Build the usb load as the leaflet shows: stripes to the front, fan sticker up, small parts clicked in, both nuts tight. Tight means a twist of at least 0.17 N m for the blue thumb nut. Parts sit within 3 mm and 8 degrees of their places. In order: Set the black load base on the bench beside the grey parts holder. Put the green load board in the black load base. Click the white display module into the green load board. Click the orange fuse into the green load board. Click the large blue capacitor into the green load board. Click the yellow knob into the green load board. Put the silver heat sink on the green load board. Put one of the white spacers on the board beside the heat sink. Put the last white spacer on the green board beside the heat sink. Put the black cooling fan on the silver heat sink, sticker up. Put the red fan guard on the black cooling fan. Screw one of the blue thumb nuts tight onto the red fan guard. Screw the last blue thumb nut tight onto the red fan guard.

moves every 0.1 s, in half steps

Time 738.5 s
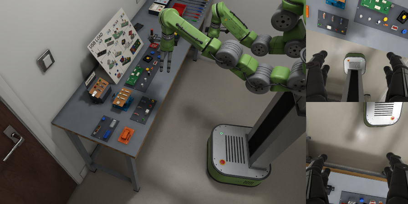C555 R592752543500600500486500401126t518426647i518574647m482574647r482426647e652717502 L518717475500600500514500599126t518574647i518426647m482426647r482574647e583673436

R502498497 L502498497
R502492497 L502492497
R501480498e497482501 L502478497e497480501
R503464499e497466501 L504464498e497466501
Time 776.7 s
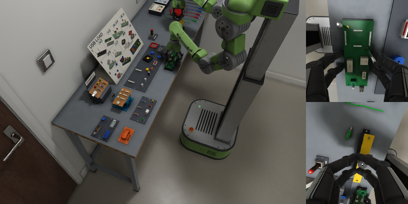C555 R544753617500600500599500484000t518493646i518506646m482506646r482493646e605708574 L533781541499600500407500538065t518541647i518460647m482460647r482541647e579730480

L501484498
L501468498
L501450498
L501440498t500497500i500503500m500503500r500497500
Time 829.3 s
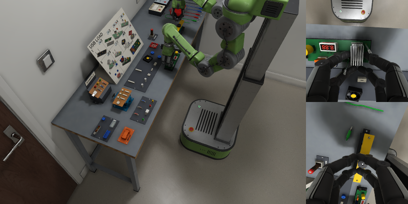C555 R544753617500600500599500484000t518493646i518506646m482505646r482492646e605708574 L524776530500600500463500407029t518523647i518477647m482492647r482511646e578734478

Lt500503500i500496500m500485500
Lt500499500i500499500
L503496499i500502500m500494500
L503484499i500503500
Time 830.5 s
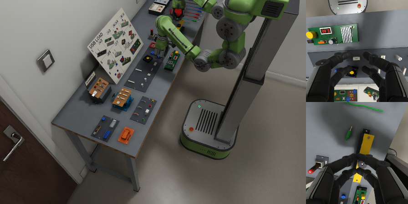C555 R544753617500600500599500484000t518493646i518506646m482505646r482492646e605708574 L510760527496600505451502413023t518520646i518481646m482481646r482519646e570727481

L396510467511528513500t500499500i500503500m500503500r500498500
L410510456511530513500t500495499i500509498m500508498r500492498
L428510444511530513500t500499500i500501500m500501500r500499500
L453512433512532514500t500501501i500497501m500497501r500503501
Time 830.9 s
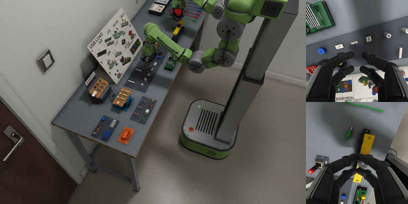C555 R544753617500600500599500484000t518493646i518506646m482505646r482492646e605708574 L491763519491599514433504425014t518516645i518487645m482487645r482514645e563728480

L470512425512532514500
L484514416511532513500r500503501
L486512413511532513500
L490514411511534513500
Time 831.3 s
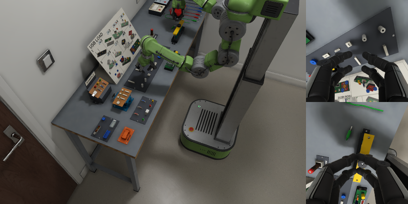C555 R544753617500600500599500484000t518493646i518506646m482505646r482492646e605708574 L486765503486596525418503443021t518519647i518482647m482482646r482519646e566731473

L490512415511532513500
L494510431508526510500
L495506453506518506500
L498502476502508504500
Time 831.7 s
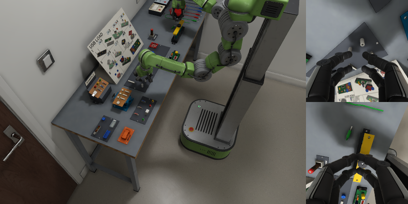C555 R544753617500600500599500484000t518493646i518506646m482505646r482492646e605708574 L484767490486593534409501459021t518519647i518481647m482482646r482519646e567732468

hold
hold
hold
hold
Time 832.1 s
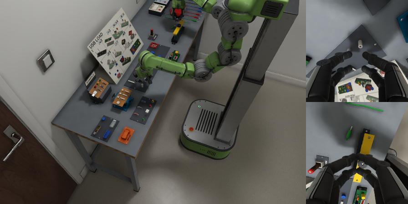C555 R544753617500600500599500484000t518493646i518506646m482505646r482492646e605708574 L484768488485593534408500460021t518519647i518481647m482482646r482519646e567732468

hold
L502498501
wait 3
L493508500
L488518500
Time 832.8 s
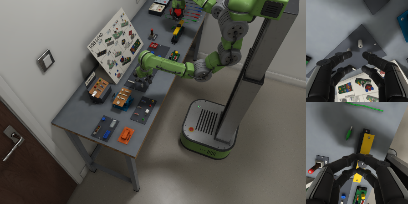C555 R544753617500600500599500484000t518493646i518506646m482505646r482492646e605708574 L483768488485593534408500460021t518519647i518481647m482482646r482519646e566732468

L488534500
L496544500
L500538500
L503526499
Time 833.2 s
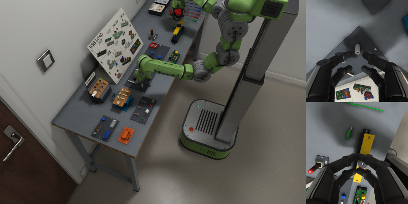C555 R544753617500600500599500484000t518493646i518506646m482505646r482492646e605708574 L481775488486593534408500460021t518519647i518481647m482482646r482519646e566733468

L503512499
L503504499
hold
Lt500497500i500503500m500502500r500498500
Lt500495500i500505500m500505500r500495500
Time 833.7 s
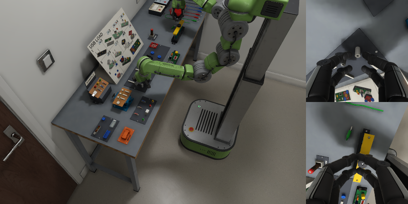C555 R544753617500600500599500484000t518493646i518506646m482505646r482492646e605708574 L481778488485593534408500460019t518517647i518483647m482482646r482518646e567733468

Lt500495500i500505500
Lt500495500i500505500m500505500r500495500
Lt500495500i500505500m500505500r500495500
Lt500495500i500505500m500505500r500495500
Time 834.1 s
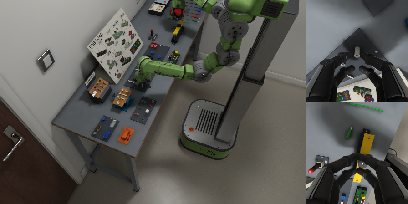C555 R544753617500600500599500484000t518493646i518506646m482505646r482492646e605708574 L481778488485593534408500460009t518512647i518487647m482488647r482512647e567733468

Lt500500499i500501500m500505500r500495500
Lt500501499i500500499m500505500r500495500
Lm500505500r500495500
Lt500498499i500504498m500501499r500499499
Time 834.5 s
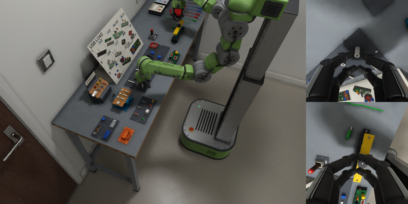C555 R544753617500600500599500484000t518493646i518506646m482505646r482492646e605708574 L481778488485593534408500460010t518513647i518487647m482493647r482507647e567733468

Lt500494498i500509497m500505497r500495497
hold
Li500507498
hold
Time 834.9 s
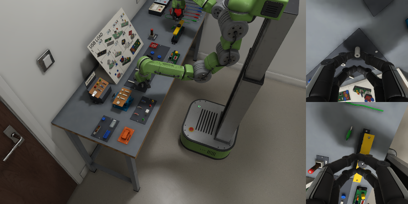C555 R544753617500600500599500484000t518493646i518506646m482505646r482492646e605708574 L481778488485593534408500460007t518512646i518489646m482494646r482507646e567733468

hold
L503482499
L502466504
L504450516500504500500
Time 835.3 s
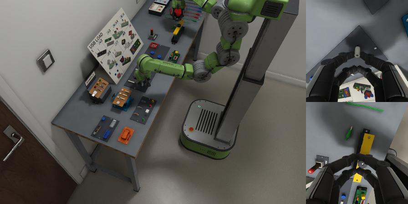C555 R544753617500600500599500484000t518493646i518506646m482505646r482492646e605708574 L481773489485593534408500460007t518512646i518489647m482494646r482507646e566733468

L510446538500506500500
L515456569500510500500
L519472594500512500500
L521482607500514500500i500507497
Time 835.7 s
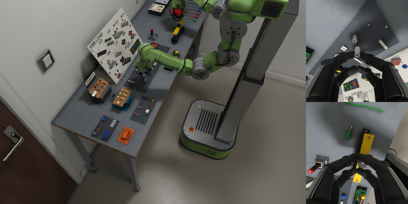C555 R544753617500600500599500484000t518493646i518506646m482505646r482492646e605708574 L484766504487593535406500467007t518512646i518489647m482494646r482507646e565731471

L521484610502514501500t500495498i500508497m500505498r500495498
L521486610503516499500t500494498i500509496m500506497r500494497
L525486607501516498500t500493497i500510496m500508496r500492496
L536484593500516500500t500492497i500512495m500509496r500491496
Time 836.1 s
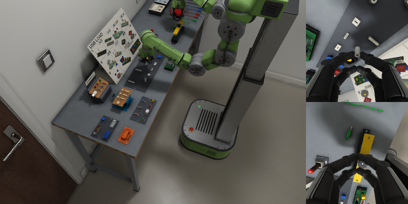C555 R544753617500600500599500484000t518493646i518506646m482505646r482492646e605708574 L489763526492593536403500477006t518511646i518489646m482494645r482506645e563730477

L555484572502516501500t500491497i500513495m500510496r500490496
L578484537503516499500m500511495r500489495
L597484504503514499500t500491496
L609484480500514500500
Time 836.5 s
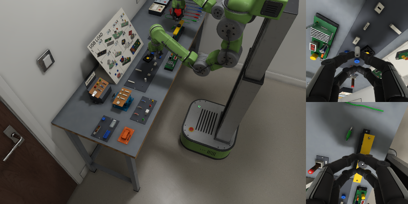C555 R544753617500600500599500484000t518493646i518506646m482505646r482492646e605708574 L505760533495593537401499488005t518511646i518489646m482494645r482506645e570731477

L611486472500514500500
L608488473501514498500
L601490474501514498500
L578492478501510498500
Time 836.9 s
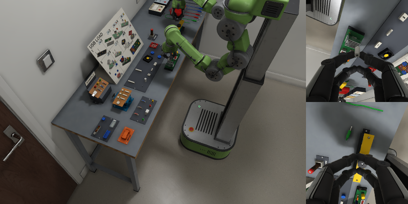C555 R544753617500600500599500484000t518493646i518506646m482505646r482492646e605708574 L527757527498593538400499497005t518511646i518489646m482494645r482506645e586732469

L550494485501508498500
L525496494
hold
L504500498
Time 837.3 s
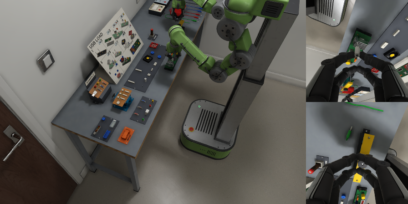C555 R544753617500600500599500484000t518493646i518506646m482505646r482492646e605708574 L531757526499592538400500499005t518511646i518489646m482494645r482506645e591732467

L504500498498500499500
hold
L501500498
hold
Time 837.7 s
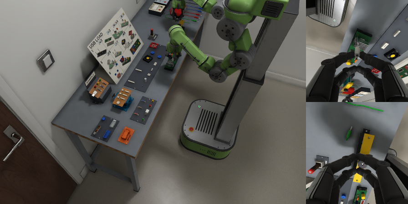C555 R544753617500600500599500484000t518493646i518506646m482505646r482492646e605708574 L531757526500593537400500499005t518511646i518489646m482494645r482506645e591732467

L499506502501494498500
L498512503502490497500
L499518502502492497500
L500518500
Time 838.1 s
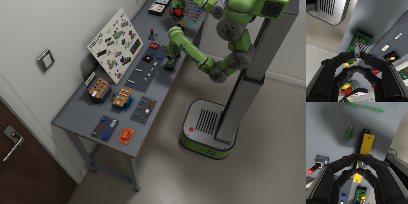C555 R544753617500600500599500484000t518493646i518506646m482505646r482492646e605708574 L531760527500592538400502495005t518511646i518489646m482494645r482506645e591733467

L503516499500498500500
Rt500503499 L503512499
L502510497
Li500509496
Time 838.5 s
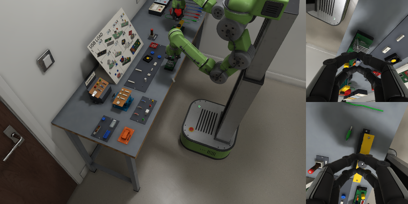C555 R544753617500600500599500484000t518493646i518506646m482505646r482492646e605708574 L531762527500593538400502494000t518507644i518495644m482494645r482506645e592734466

hold
Lt500500502i500500502m500502501r500498501
hold
Lt500499502i500501502m500502501
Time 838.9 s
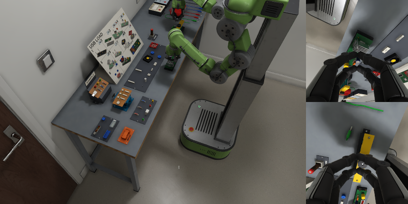C555 R544753617500600500599500484000t518493646i518506646m482505646r482492646e605708574 L531762527499592538400502494000t518508646i518493647m482494647r482507647e592734466

Rt500502499 Lt501500500i500501500m500502499r500498499
Lt500496498i500507497m500508497r500492497
Lt500492496i500512494m500514494r500487494
Lm500513494
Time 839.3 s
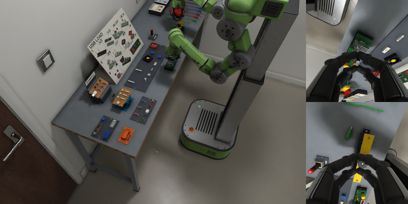C555 R544753617500600500599500484000t518493646i518506646m482505646r482492646e605708574 L531762527499592538400502494000t518507646i518495646m482495647r482506647e592734466

Lt500496499i500505498m500507497r500493497
Lt500497499m500506497r500494497
hold
Li500505498m500506497
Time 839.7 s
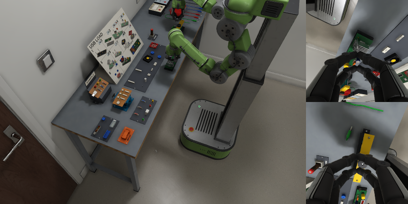C555 R544753617500600500599500484000t518493646i518506646m482505646r482492646e605708574 L531762527499592538400502494000t518507647i518495647m482494647r482506647e592734466

L497496501t500499499i500502499m500503498r500496498
L486486504t500513501i500488501m500488501r500511501
L473476507t500530501i500468501m500469501r500531501
L457470507497498501500t500536500i500461500m500461500r500539500
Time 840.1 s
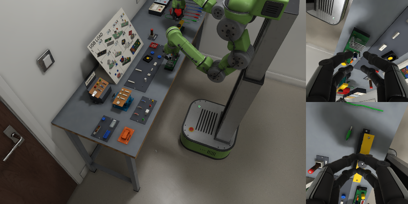C555 R544753617500600500599500484000t518493646i518506646m482505646r482492646e605708574 L527759528499593538400502494035t518527648i518477648m482477648r482524648e589733468

L439470497496496500500
L420478479491492499500
L408488460487486499500
L402492450483484502500r500501500
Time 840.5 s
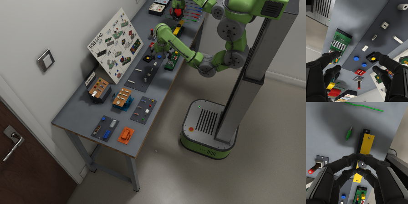C555 R544753617500600500599500484000t518493646i518506646m482505646r482492646e605708574 L512755524498595533401502488075t518546647i518455647m482454647r482546647e576729474

L405494440481484501500m500500499
L414494429481484501500m500501500r500499500
L426494417484482500500
L442496406488480500500
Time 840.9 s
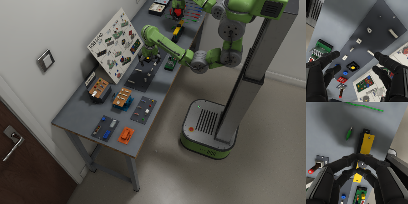C555 R544753617500600500599500484000t518493646i518506646m482505646r482492646e605708574 L492754508496598520403501475075t518546647i518454647m482455647r482546647e564724476

L459498395491480499500
L470498390494480499500
L478500387492480498500
L480500388492480498500
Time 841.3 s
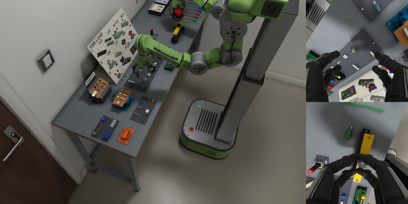C555 R544753617500600500599500484000t518493646i518506646m482505646r482492646e605708574 L486754485495599515408501462076t518546647i518454647m482455647r482546647e561721471

L482500388492480498500
L485500387492480498500
L492500387492480498500
L499502386492480498500
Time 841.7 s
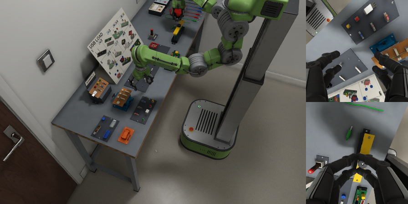C555 R544753617500600500599500484000t518493646i518506646m482505646r482492646e605708574 L483755462496599510414501449076t518546647i518454647m482455647r482546647e558719465

L508502387492480498500
L517504387492478498500
L525504390495478497500
L533504392495478497500
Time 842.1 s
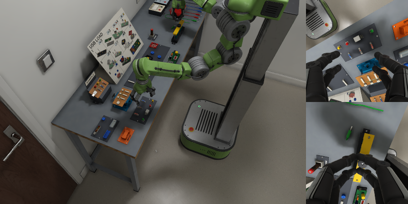C555 R544753617500600500599500484000t518493646i518506646m482505646r482492646e605708574 L487756439497600506423501437076t518546647i518454647m482455647r482546647e558718459

L538504395495478497500
L543506395493478496500
L548508398493478496500
L552508399495478497500
